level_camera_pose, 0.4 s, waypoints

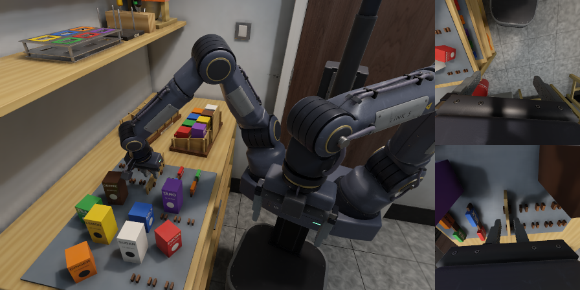R -212 589 654, 6 94 34, -98 0 19, 26. L 151 387 296, 0 100 0, 90 0 -44, 110. Base. Camera 655, 3 57 82, 100 -5 0
R447647414506594534402500519026 L538597324500600500590500456110 B500500500

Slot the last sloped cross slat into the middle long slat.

R447652414506594534402500519026
